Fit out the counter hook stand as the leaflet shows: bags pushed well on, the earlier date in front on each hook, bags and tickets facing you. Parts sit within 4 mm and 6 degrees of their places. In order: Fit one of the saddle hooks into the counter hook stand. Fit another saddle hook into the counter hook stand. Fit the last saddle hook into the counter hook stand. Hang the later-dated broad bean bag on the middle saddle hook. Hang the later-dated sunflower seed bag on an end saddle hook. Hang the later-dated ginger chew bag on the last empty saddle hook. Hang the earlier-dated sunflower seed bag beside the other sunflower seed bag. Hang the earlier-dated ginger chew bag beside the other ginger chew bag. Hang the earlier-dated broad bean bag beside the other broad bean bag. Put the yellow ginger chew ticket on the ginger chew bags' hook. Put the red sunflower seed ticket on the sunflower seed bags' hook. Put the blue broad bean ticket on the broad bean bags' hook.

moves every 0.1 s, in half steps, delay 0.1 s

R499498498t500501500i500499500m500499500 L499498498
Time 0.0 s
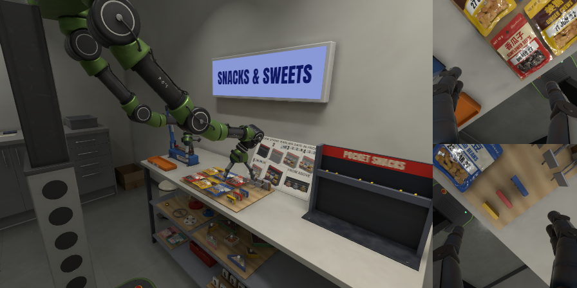C515 R528610494501600501599499515126t500425646i512574647m488574647e479529446 L455611577503600503495503400126t500575645i512426647m488426647e396533532

R509496490498506493500t500509500i500491500m500491500 L503486497502496492500
R527492476492516484500t500512500i500488500m500488500 L511468497503488478500
R542490463485526476500t500511499i500489499m500489499 L510448500504480468500
R550486455482532471500t500510499i500490499m500490499 L499436506505476464500
R553484453482534471500t500511500i500489500m500489500 L480428514505472462500
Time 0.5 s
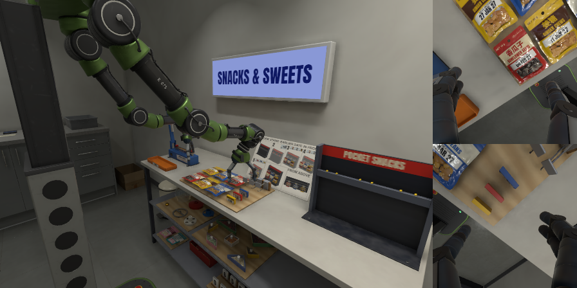C515 R533610491510599496599491506105t500438646i512560647m488560647e478531444 L457605577514599505502504400126t500575645i512426647m488426647e392536529

R551482451483536469500t500512500i500488500m500488500 L463424524505470462500
R549480452483536469500t500512500i500488500m500488500 L447420532507468465500
R547478452485536470500t500512500i500488500m500488500 L433418539506466466500
R545474451487536470500t500512500i500488500m500488500 L420416542508466469500
R543472451487538468500t500512500i500488500m500488500 L407416543507464471500
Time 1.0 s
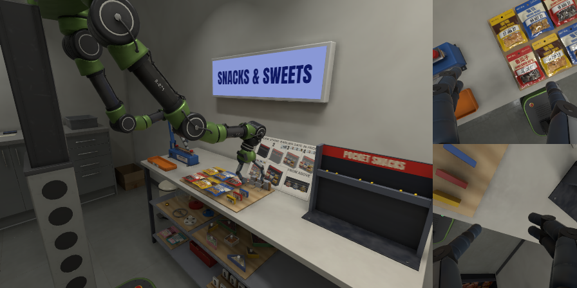C515 R544606481527594479594469483069t500456645i512542647m488542647e476533440 L448589583536592514525505403126t500575645i512426647m488426647e378544521

R539470450489538469500t500512500i500488500m500488500 L399416541509464473500
R535468449489538469500t500512500i500488500m500488500 L393418536509464473500
R533466448491538471500t500511500i500488500m500488500 L389420533508464475500
R531464450493538471500t500508498i500494499m500494499 L386422528510464478500
R527464449493538471500t500503500i500497500m500497500 L385424524511466480500
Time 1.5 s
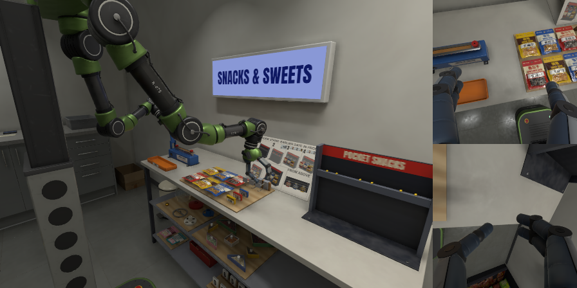C515 R553599470538585463578449463033t500474645i512525647m488525647e473536437 L428572592547583530549503413126t500575645i512426647m488426647e366548512

R527462449493540469500t500507498i500495499m500495499 L385428517511466482500
R523462448495540470500t500515495i500488497m500488497 L384428511510466484500
R521460449497540468500t500504499i500497499m500497499 L382428504512464484500
R516460450499538469500t500494502i500503501m500503501 L381428500512464486500
R514458450499538469500 L380430494512464486500
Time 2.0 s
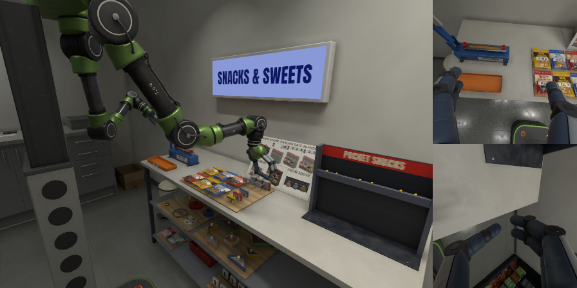C515 R558592460543575449552434446015t500484643i512517645m488517645e470539433 L404557595548574548570502428126t500575645i512426647m488426647e359550503

R510458449499540471500 L382430488513464487500
R510456451501540469500 L383430482513464489500
R506458450503540470500 L384432476514464491500
R504458451503538470500 L386432470514462491500
R501456453505538470500 L385432464514462491500
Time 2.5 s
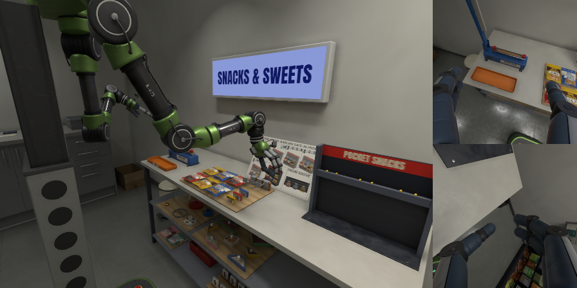C515 R561583449542566438520427435028t500477645i512522646m488522646e467541430 L380543593539565565585501448126t500575645i512426647m488426647e357551494

R501456453505538470500 L386432460514462493500
R499456452508538469500 L410446466511468497500
R497458454508538469500 L446468479507480498500
R494458455508538469500 L476486490
R492458457509538469500
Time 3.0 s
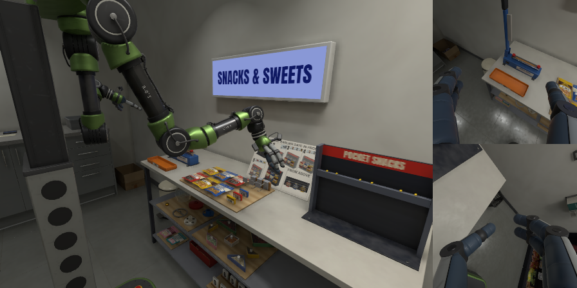C515 R561574440537561430486429431028t500477645i512522646m488522646e463544426 L362532587527558577595500467126t500575645i512426647m488426647e360551487

R491456459509536469500
R490456458512536468500
R488456458512536468500
R488456458514536468500
R485458459514534468500
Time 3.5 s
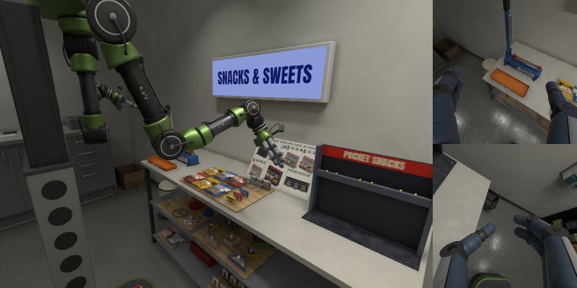C515 R559565431531560426454442433028t500477645i512522646m488522646e459545423 L361532587526557578595500468126t500575645i512426647m488426647e360551487

R485458459514534466500
R485458461516532467500
R485458461516532467500
R484456463516532467500
R482456463517532465500
